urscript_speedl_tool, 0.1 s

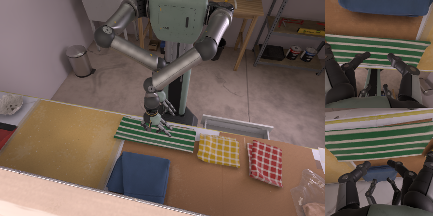R -27 969 713, -5 93 -37, 98 -4 -22, 40, tips 0 -29 145, 23 102 129, 0 28 147, -23 103 129. L -50 968 588, -2 100 -8, -98 0 21, 40, tips 0 30 145, 23 -102 129, 0 -28 146, -23 -102 129. Base. Camera 1979, 0 79 61, 100 -1 0

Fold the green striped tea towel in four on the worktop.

speedl(in_tool([0.046, 0.004, 0.123, 0.00, 0.00, 0.00]), a=5) # right
rq_move(175) # right
set_thumb([0.000, 0.000, 0.000]) # right
set_index([0.000, 0.000, 0.000]) # right
set_middle([0.000, 0.000, 0.000]) # right
set_ring([0.000, 0.000, 0.000]) # right
speedl(in_tool([-0.004, 0.003, 0.130, 0.00, 0.00, 0.00]), a=5) # left
rq_move(174) # left
set_thumb([0.000, 0.000, 0.000]) # left
set_index([0.000, 0.000, 0.000]) # left
set_middle([0.000, 0.000, 0.000]) # left
set_ring([0.000, 0.000, 0.000]) # left
set_base([0.000, 0.000, 0.00])
